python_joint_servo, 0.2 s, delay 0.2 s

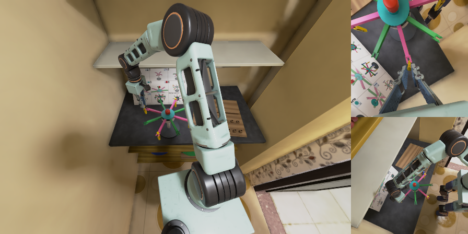R joints -2 41 29 88 -23 56 -19, 545 202 203, 1 0 -100, -84 54 -1, 13. Torso joints 424. Camera -7 119 753, 59 -13 -80, -22 -98 0
arm.servo_j([-0.029, 0.722, 0.515, 1.537, -0.410, 0.986, -0.338])
arm.gripper.move(0.013)
torso.move(0.424)

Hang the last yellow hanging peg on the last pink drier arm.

arm.servo_j([0.019, 0.693, 0.542, 1.605, -0.415, 0.963, -0.331])
arm.gripper.move(0.009)
